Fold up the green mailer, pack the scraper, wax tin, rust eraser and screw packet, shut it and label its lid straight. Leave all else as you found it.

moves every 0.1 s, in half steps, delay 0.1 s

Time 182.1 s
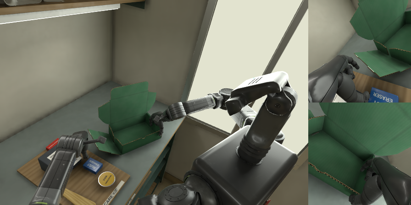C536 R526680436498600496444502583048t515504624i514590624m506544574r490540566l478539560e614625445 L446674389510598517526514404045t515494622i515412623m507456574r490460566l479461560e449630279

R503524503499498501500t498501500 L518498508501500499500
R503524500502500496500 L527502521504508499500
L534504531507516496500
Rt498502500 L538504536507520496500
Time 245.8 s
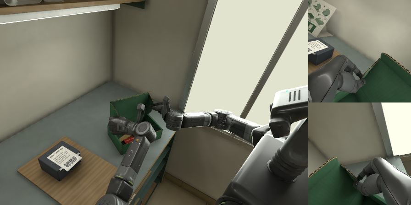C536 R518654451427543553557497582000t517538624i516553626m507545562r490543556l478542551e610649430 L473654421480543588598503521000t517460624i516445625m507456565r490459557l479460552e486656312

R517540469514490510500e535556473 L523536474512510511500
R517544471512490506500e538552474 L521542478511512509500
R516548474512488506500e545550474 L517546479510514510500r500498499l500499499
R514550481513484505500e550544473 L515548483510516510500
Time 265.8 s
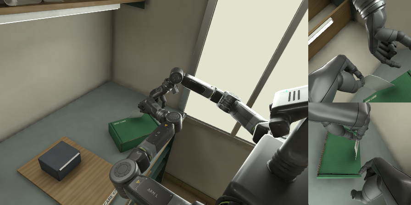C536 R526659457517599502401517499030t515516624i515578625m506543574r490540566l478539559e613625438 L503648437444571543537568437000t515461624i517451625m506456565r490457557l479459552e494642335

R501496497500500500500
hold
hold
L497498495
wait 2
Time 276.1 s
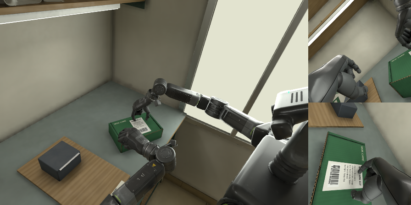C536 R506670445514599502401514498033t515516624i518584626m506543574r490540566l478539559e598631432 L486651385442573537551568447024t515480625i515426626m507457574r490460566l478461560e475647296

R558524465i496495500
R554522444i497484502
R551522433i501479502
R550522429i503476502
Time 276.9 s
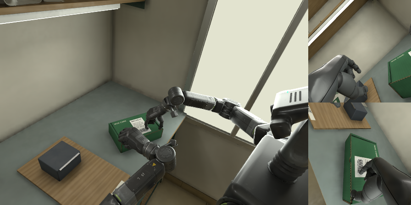C536 R523671428514599503401514499029t515515624i514576625m507543574r490540566l478539559e616634437 L486652385442573537551568447024t515480625i515426626m507457574r490460566l478461560e475647296

R552428515i501504500
R574434522i500509501
R589446531i499509501
R597456538e589472506
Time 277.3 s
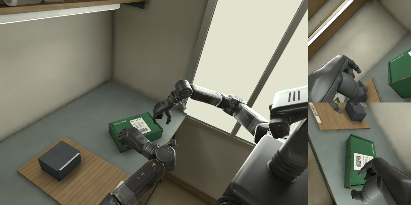C536 R533660431516599502401516499027t515516624i516573625m507543574r490540566l478539559e624629439 L486651385442573537551568447024t515480625i515426626m507457574r490460566l478461560e475647296

R598458540
R594460537i500501500
R590462535
R558474521
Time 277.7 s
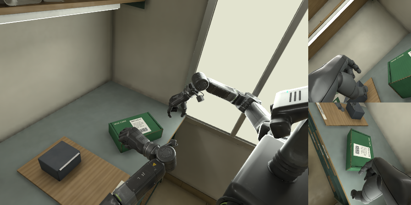C536 R552652438516599502401516499030t515516624i515577625m507543574r490540566l478539559e642624438 L487651386442573537551568447024t515480625i515426626m507457574r490460566l478461560e475647296

R525488507
hold
R499498498
hold
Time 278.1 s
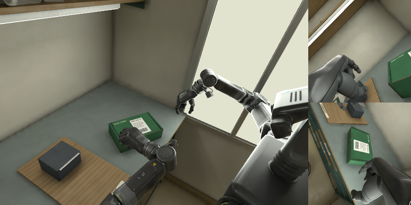C536 R560649441516599502401516498030t515516624i515578625m507543574r490540566l478539559e648622437 L487651386442573537551568447024t515480625i515426626m507457574r490460566l478461560e475647296

hold
hold
L502498496
L502498496
L502498496
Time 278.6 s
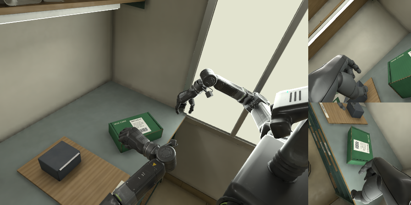C536 R560649441517599502401517498030t515516624i515578625m507543574r490540566l478539559e648622437 L487651386442573537551568447024t515480625i515426626m507457574r490460566l478461560e475647296

hold
hold
hold
hold
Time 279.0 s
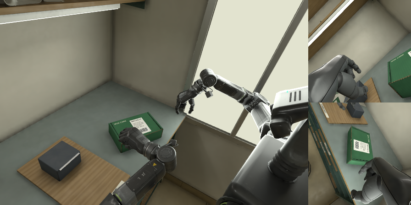C536 R560649441517599502401517498030t515516624i515578625m507543574r490540566l478539559e648622437 L487651385442573537551568447024t515480625i515426626m507457574r490460566l478461560e475647296

hold
hold
hold
hold
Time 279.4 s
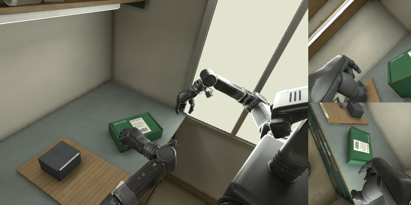C536 R560649441517599502401517498030t515516624i515578625m507543574r490540566l478539559e648622437 L487651385442573537551568447024t515480625i515426626m507457574r490460566l478461560e475647296

done
